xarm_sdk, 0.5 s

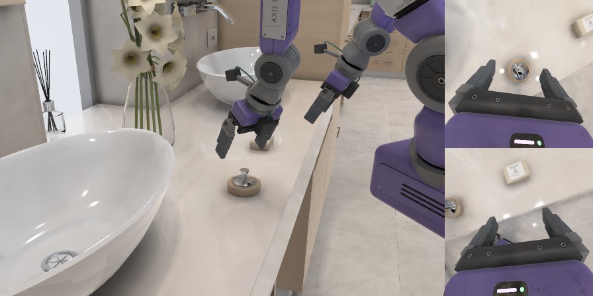R 499 25 129, 40 28 -87, 57 -82 0, 94. L 418 290 111, 47 6 -88, 12 -99 0, 94. Camera -338 708 465, 83 -41 -38, -44 -90 0
right.set_servo_cartesian([499.0, 24.9, 128.9, 179.8, -29.1, 35.1])
right.set_gripper_position(850)
left.set_servo_cartesian([418.0, 289.8, 111.1, -179.8, -28.4, 6.5])
left.set_gripper_position(849)

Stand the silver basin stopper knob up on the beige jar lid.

left.set_servo_cartesian([415.7, 304.9, 170.4, -180.1, -24.4, 8.5])
